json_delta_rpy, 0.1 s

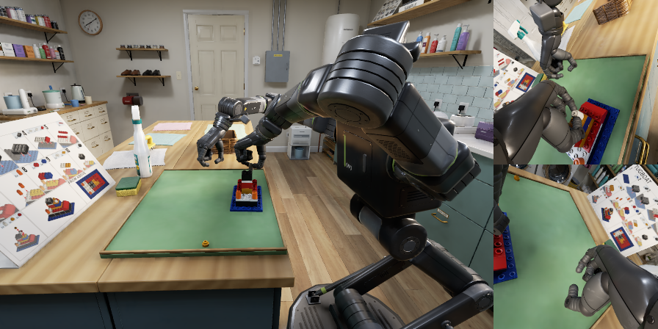R 544 -185 75, -1 0 -100, 81 59 -1, 13, tips 17 27 106, 18 67 108, 6 44 75, -10 40 66, -21 39 60. L 420 -67 107, 3 -3 -100, -71 70 -5, 4, tips 18 -33 106, 18 -59 108, 6 -45 63, -10 -43 56, -22 -42 51. Base. Camera 513 646 392, -11 -93 -35, -99 11 1

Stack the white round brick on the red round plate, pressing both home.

{"left": {"position": {"x": 0.5, "y": -0.1, "z": -2.4}, "grip": 0.00}}
